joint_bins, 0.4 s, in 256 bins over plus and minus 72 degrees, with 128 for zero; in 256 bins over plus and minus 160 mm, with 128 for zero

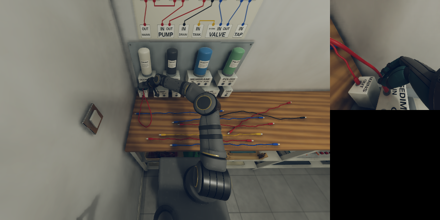R joints 10 62 58 67 -17 25 -79, 626 317 998, 53 15 -84, -1 99 17, 2, tips 13 32 104, 20 45 104, 5 48 105. Torso joints 571. Base. Head 0 52. Camera 14 159 1536, 61 0 -79, 0 -100 0

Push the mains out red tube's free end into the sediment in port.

125 132 128 120 128 132 126 0 127 121 132 128 131 129 128 131 130 128 128 128 128 128 128
